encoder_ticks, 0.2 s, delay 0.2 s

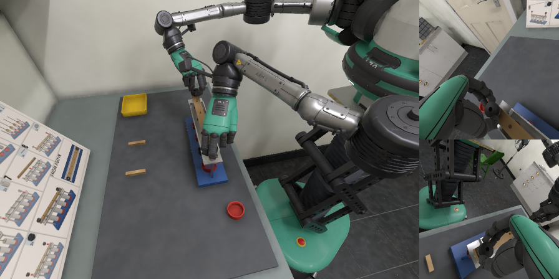R joints 91 34 -91 49 125 -100 -109, 536 -229 160, 0 1 -100, -59 81 1, 22, tips 15 28 124, 24 65 125, 6 66 125, -10 43 56, -22 42 51. L joints 84 12 -82 78 49 -116 123, 537 51 159, 1 -1 -100, -42 -91 1, 22, tips 14 -28 124, 24 -65 125, 5 -66 125, -10 -43 56, -22 -42 51. Torso joints 312. Base. Camera 619 402 551, -15 -69 -71, -98 21 0
3084,2438,1013,2606,3472,911,804,22,15,28,124,24,65,125,6,66,125,-10,43,56,-22,42,51,3004,2180,1111,2937,2608,734,3452,22,14,-28,124,24,-65,125,5,-66,125,-10,-43,56,-22,-42,51,312,0,0,2048

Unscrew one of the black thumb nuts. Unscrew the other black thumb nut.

3086,2434,1012,2600,3471,907,811,7,16,40,121,23,59,124,6,60,123,-10,43,56,-21,42,51,3016,2178,1097,2928,2624,743,3451,7,19,-41,121,23,-60,124,6,-61,122,-10,-43,55,-21,-42,51,311,0,0,2048
